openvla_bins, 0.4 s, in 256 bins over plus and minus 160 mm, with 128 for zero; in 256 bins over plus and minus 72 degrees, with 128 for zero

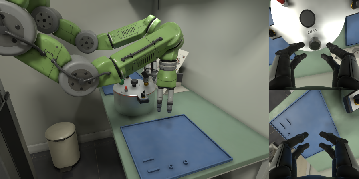R 115 63 632, 1 91 41, 21 -40 89, 30, tips 19 -23 146, 18 23 146, -18 23 146, -18 -22 146. L 81 -72 879, 0 92 40, -1 -40 92, 60, tips 19 41 147, 18 -35 147, -18 -31 147, -18 29 147. Base. Camera 465, -1 -91 -41

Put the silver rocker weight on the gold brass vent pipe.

128 128 128 128 128 128 61 128 128 128 128 128 128 128 128 128 128 128 128 108 83 159 128 128 128 115 128 124 128 128 128 128 128 128 128 128 128 128 128 128 128
